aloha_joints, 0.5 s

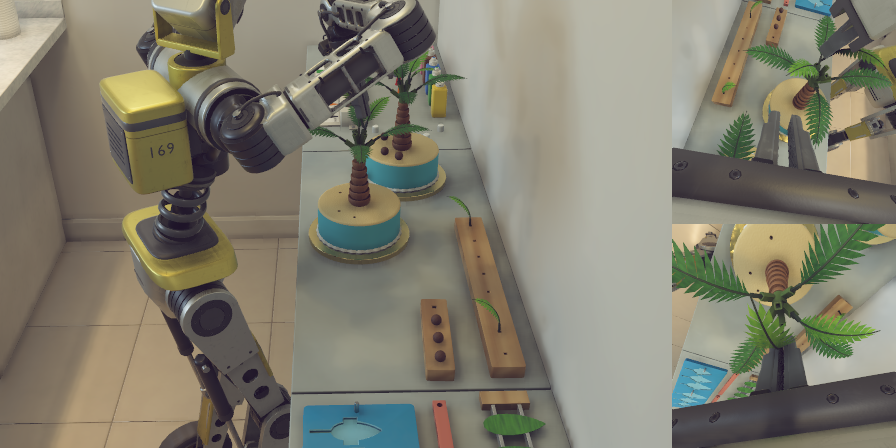R joints 120 10 -102 102 -69 95 -23, 366 -32 304, 9 -29 -95, 94 33 -1, 3. L joints 113 28 -119 69 -19 80 88, 483 70 328, -32 -63 -71, -88 47 -2, 11. Torso joints 453. Base. Camera -409 -1335 1001, 40 74 -54, 87 -48 -1
[1.981, 0.486, -2.070, 1.204, -0.336, 1.392, 1.537, 0.10, 2.086, 0.178, -1.774, 1.783, -1.203, 1.663, -0.400, 0.03, 0.453, 0.000, 0.000, 0.000]

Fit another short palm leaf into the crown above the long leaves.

[1.981, 0.487, -2.070, 1.205, -0.335, 1.391, 1.537, 0.10, 2.088, 0.083, -1.757, 1.735, -1.168, 1.671, -0.304, 0.06, 0.453, 0.000, 0.000, 0.000]
